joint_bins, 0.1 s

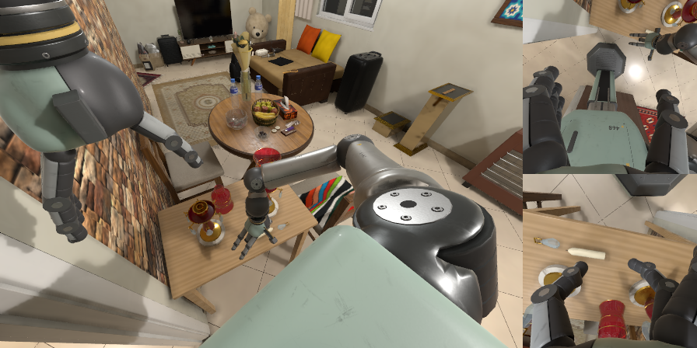R joints 54 53 -85 113 -74 -30 51, 382 -251 131, 1 -1 -100, -7 100 -1, 55, tips 0 -40 145, 23 102 129, 0 33 147, -23 103 129. L joints 152 10 -97 106 -74 60 -79, 336 -28 671, 0 0 -100, 0 -100 0, 126, tips 0 76 145, 23 -74 147, 0 -74 147, -23 -74 147. Torso joints 857. Base. Camera 116 -52 862, 52 -42 -74, -63 -78 0

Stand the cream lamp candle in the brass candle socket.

133 123 118 119 130 128 89 102 128 128 128 128 128 128 128 128 128 128 128 128 128 128 128 128 128 128 128 255 128 128 128 128 128 128 128 128 128 128 128 128 128 128 128 128
